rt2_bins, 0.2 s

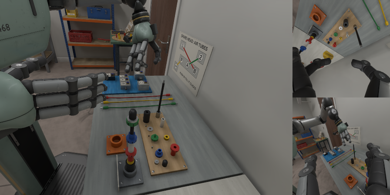R 368 -189 373, 30 95 -7, 94 -30 -12, 126, tips 0 -75 145, 23 74 147, 0 74 147, -23 74 147. L 521 86 304, 34 -25 -91, 54 84 -3, 47, tips 0 33 129, 23 -102 129, 0 -32 131, -23 -102 129. Base. Camera 531 -424 503, -3 83 -56, 99 9 9

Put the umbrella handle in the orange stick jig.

0 128 128 128 128 128 128 0 128 128 128 128 128 128 128 128 128 128 128 128 132 133 97 134 129 139 159 128 128 128 128 128 128 128 128 128 128 128 128 128 128 128
